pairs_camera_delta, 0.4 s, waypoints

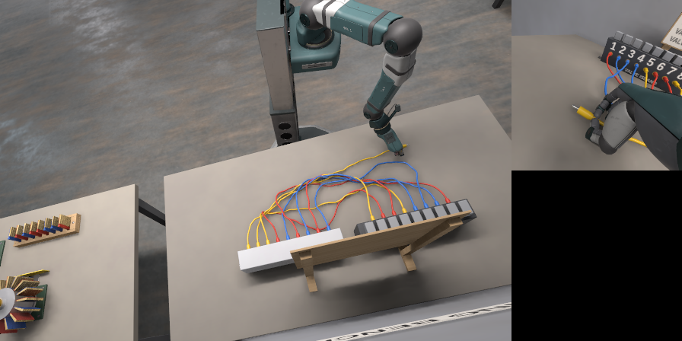R 612 -89 1247, 53 28 80, 23 86 -45, 0, tips 19 36 106, 20 51 107, 7 44 64. Base. Camera 2004, -18 -42 -89

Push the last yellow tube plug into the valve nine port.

position x=-22 y=-7 z=-52 rotation rx=+5.4 ry=+4.1 rz=+5.0 thumb thumb_x=+0 thumb_y=+6 thumb_z=-3 index index_x=+1 index_y=-8 index_z=-4 middle middle_x=+0 middle_y=+1 middle_z=-1 | base forward=+0 left=+0 turn_left=+0.0
